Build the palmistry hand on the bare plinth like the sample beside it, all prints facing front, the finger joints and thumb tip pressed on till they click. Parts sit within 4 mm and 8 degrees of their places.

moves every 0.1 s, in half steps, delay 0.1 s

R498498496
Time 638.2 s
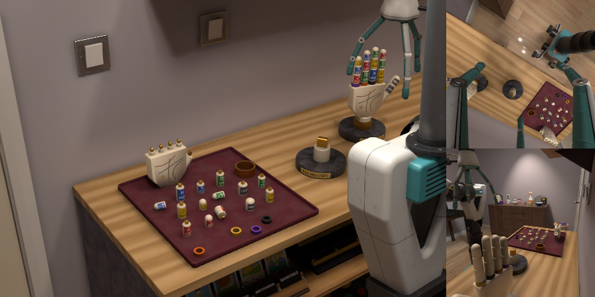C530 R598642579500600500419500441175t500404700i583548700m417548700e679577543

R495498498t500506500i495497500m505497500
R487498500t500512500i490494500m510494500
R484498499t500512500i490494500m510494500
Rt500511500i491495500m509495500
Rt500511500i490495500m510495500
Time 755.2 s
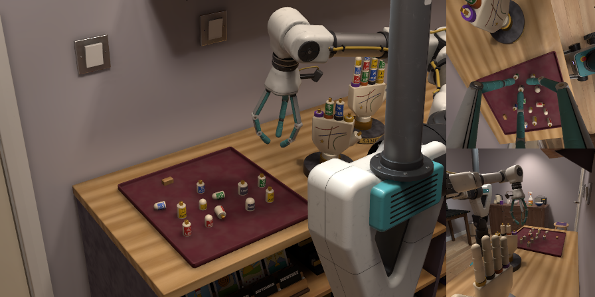C530 R531680571495599514476513404029t500478700i518511700m482510700e624623567

R458522460510412488500
R458522460510412488500
R458524460509412487500
R458524460511412486500e459506507
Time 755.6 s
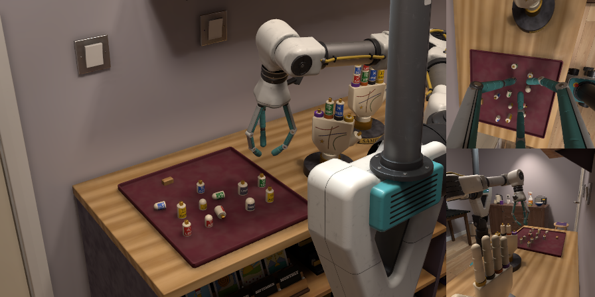C530 R524683565495598517525517405029t500478700i518511700m482510700e617625569

R457524459511412486500
R458524460511412486500
R458524460510412484500
R458524460510412484500
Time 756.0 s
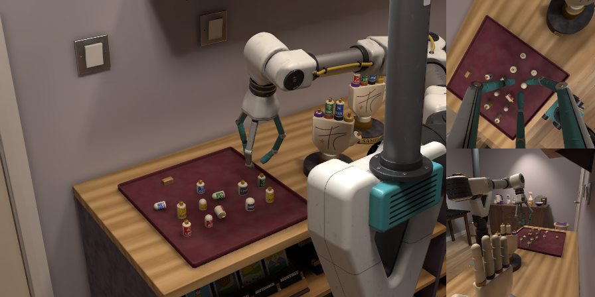C530 R517688559494598519568518429029t500478700i518511700m482510700e609626571

R458522460510412484500
R458524460512412483500
R458524460512412483500e453500499
R458524460512414483500
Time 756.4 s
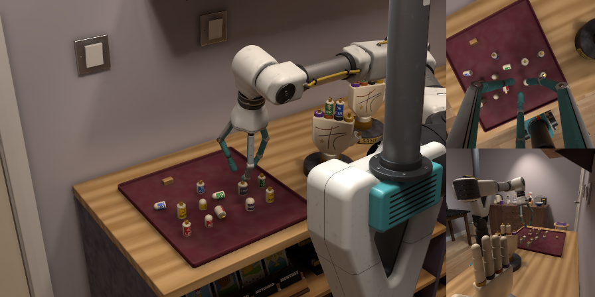C530 R510692554493597521595513470029t500478700i518511700m482510700e600627571

R458524460511414481500
R465528466510424484500
R473536473507444488500
R482534482505466493500
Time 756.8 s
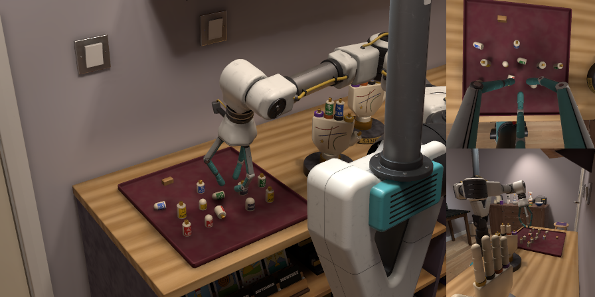C530 R504696548492597524598504517029t500478700i518511700m482510700e591627571

hold
hold
R500502496500498500500
hold
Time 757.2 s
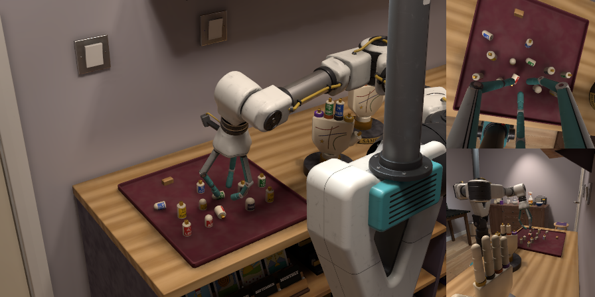C530 R501701547492597525595500531029t500478700i518511700m482510700e588629571

hold
Rt500493500i494496501m506497501
hold
R499498498t500493500i494496500m506497500
Rt500493500i493496499m506496499
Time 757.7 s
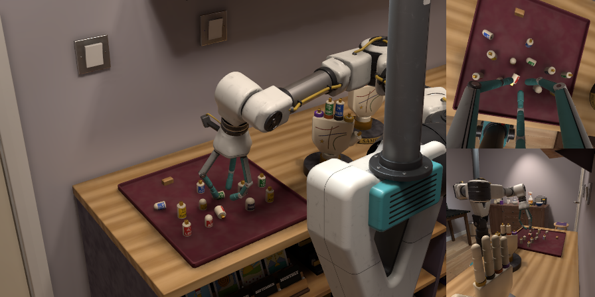C530 R502701546492597524595500532027t500473700i514508701m486508700e589629571

Rt500492500i495497499m505497499
Rt500493499
hold
hold
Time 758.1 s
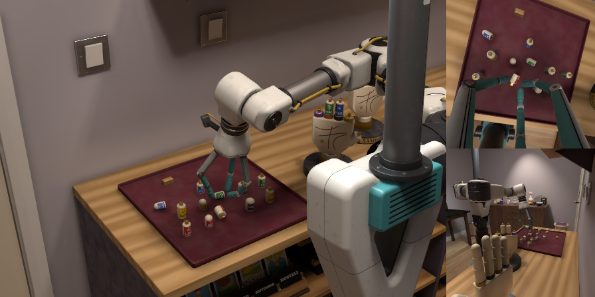C530 R501701547492597524595500532023t500464700i508505700m492505700e589629571

hold
R501518497
R498538496
R499558498
R499564498
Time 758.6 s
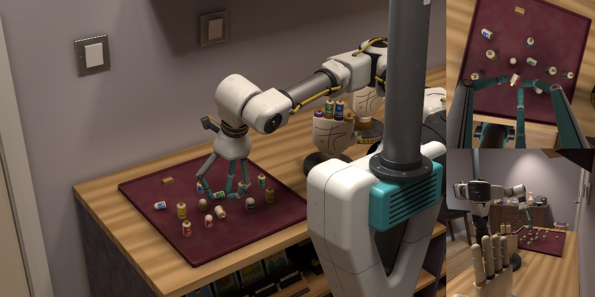C530 R502703546492597524595500532024t500462699i508504700m492504699e589631571

R501558497
R500544496
R500526496
hold
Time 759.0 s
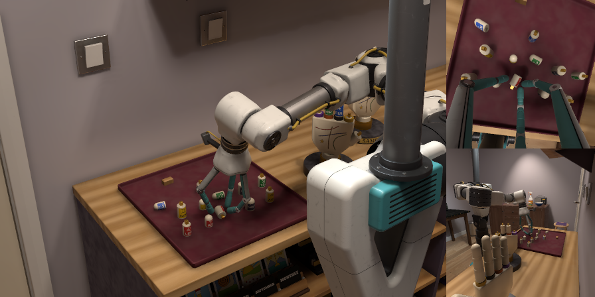C530 R501713547492597524595500532024t500462699i508504700m492504699e588636570

hold
R499500498
hold
hold
hold
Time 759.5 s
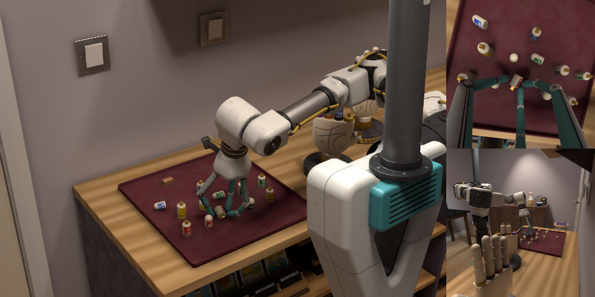C530 R501715546492597524595500532024t500462699i508504700m492504699e588638570

Rt500505501i498499500m502499500
Rt500503502
Rt500503502
Rt500503502
Rt500505501
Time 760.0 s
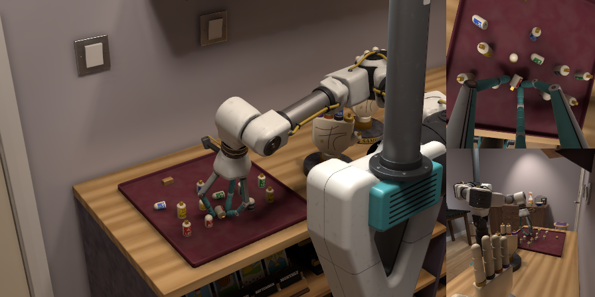C530 R501715546492597524595500532019t500466701i506504700m494503700e588638570

Rt500506500
Rt500507500
Rt500507500
Rt500507500m501499500
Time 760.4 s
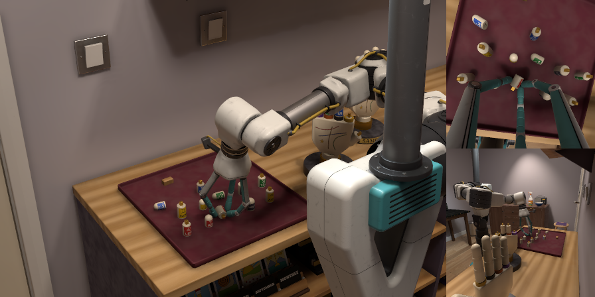C530 R501715546492597524595500532015t500472702i506504700m494504700e589638570

Rt500507499i499498499m501498500
Ri498496498m502496499
Ri498495498m502494499
Ri497493498m503493498
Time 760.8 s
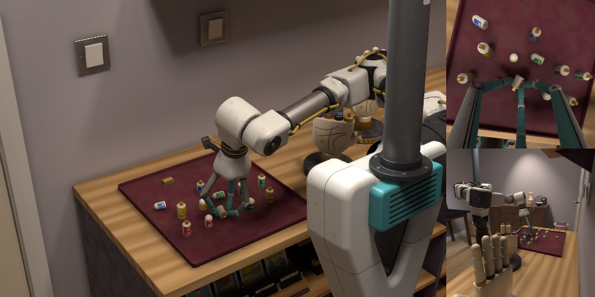C530 R501715546492597524595500532014t500475702i506505700m494505700e589638570

Ri497493498m503492497
R499484498e503500505
R499460498
R504452507
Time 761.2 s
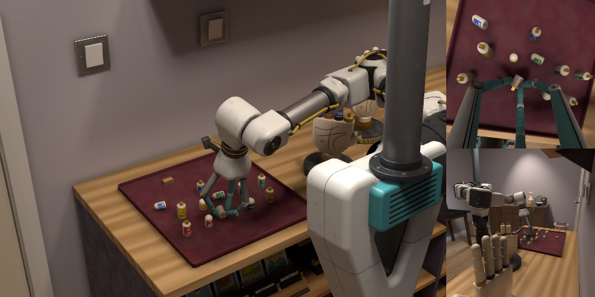C530 R501714546492597524595500532013t500473703i506502699m494502699e588638570

R513466522
R517494525
R514518520
R507528510
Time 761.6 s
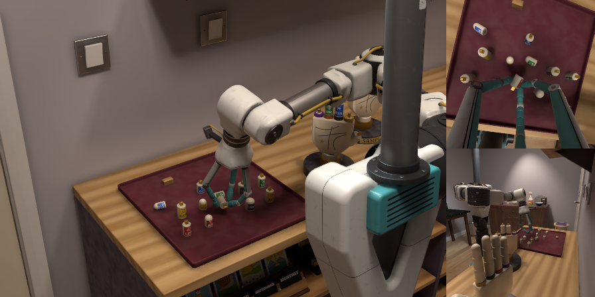C530 R503709549492597525595500532013t500473703i506502699m494502699e591635571

R503528501
R499520498
hold
R498506496
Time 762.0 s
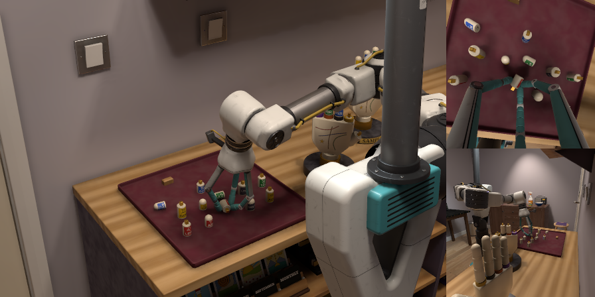C530 R504714551492597524595500532013t500473703i506502699m494502699e593638571

hold
hold
R501498497
Rt500505499i500501500m500501500
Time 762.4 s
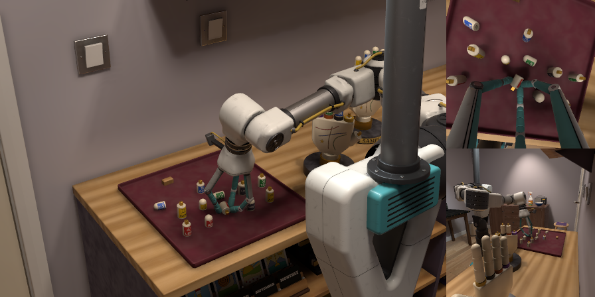C530 R504715551492597524595500532013t500473703i506502699m494502699e592638571

Rt500502500i500501500
Rt500499500
Rt500498500i501499500m499499500
Rt500497500i502499500m498499500
Rt500497500i503500500m497500500
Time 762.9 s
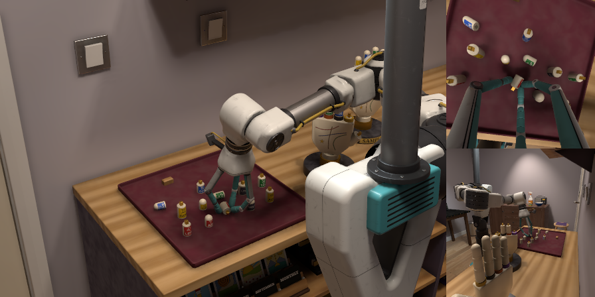C530 R504715551492597524595500532016t500471703i506504699m494504699e592638571

Rt500496499i507503500m493503500
Rt500495498i514509500m486509500
Rt500493497i517511500m483511500
Rt500493498i516510500m485510500
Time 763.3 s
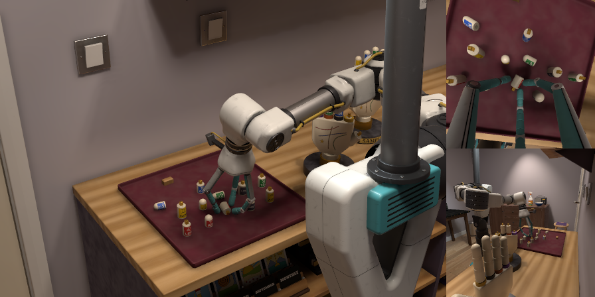C530 R504715551492597524595500532030t500467702i514507699m486507699e592638571

Rt500498499m491506500
Rt500502500m493504501
Rt500504500m493504501
Rt500504500
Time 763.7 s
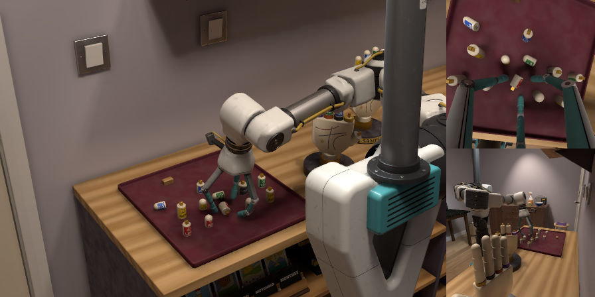C530 R504714551492597524595500532055t500462700i529517699m474515699e592638571

R499496498m493504501
R499480498m493503501
R501460497
R500442496505500502500m498501501
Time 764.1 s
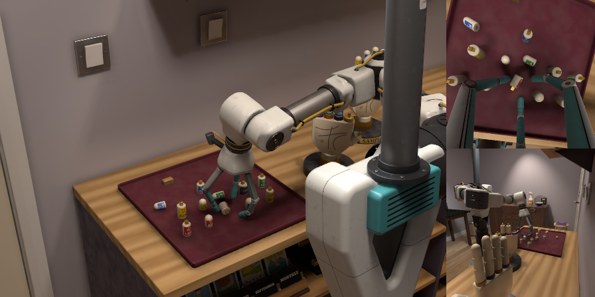C530 R504714551492597524595500532056t500466700i530517699m469518699e592638571

R502434495511500504500m503499500
R503440492521500507500m504498500
R504454489529500510500
R504466489538500513500
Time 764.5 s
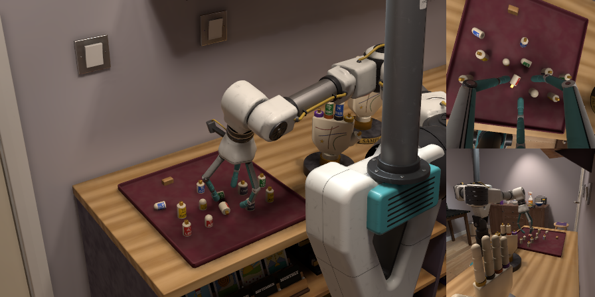C530 R504705551490595529595500532056t500466700i530517699m469518700e592633571

R504476489539500512500
R504490489535500512500e476496496
R502502490525500510500e480494496
R501508493516500505500e491494500
